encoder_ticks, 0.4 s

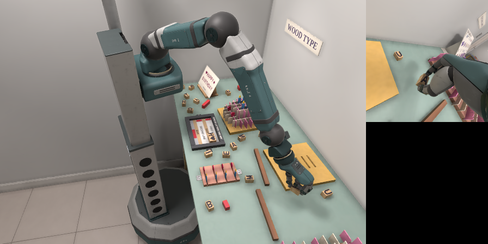R joints 66 62 87 -9 6, 344 -595 92, 8 -2 -100, 33 -94 5, 15, tips 15 26 124, 15 67 125, 7 44 65. Torso joints 817. Base. Camera -164 -880 824, 26 71 -66, 92 -38 -5
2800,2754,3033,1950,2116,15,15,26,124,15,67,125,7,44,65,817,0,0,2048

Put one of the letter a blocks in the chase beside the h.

2819,2627,3300,1815,2121,1,16,45,119,18,49,119,7,44,63,817,0,0,2048
